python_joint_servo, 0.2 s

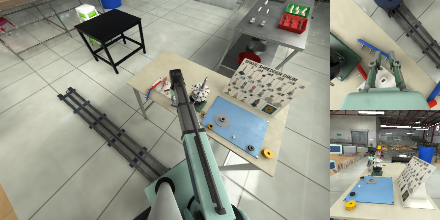R joints -66 88 130 130 0 -108 0, 308 587 56, -13 -32 -94, -92 40 -1, 20. Torso joints 668. Base. Camera -10 226 783, 26 42 -87, 85 -53 0
arm.servo_j([-1.159, 1.528, 0.130, 0.130, -0.008, -1.876, -0.005])
arm.gripper.move(0.020)
torso.move(0.668)
base.move(0.000, 0.000, 0.000)

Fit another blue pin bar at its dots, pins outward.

arm.servo_j([-1.223, 1.524, 0.137, 0.137, -0.159, -1.920, -0.393])
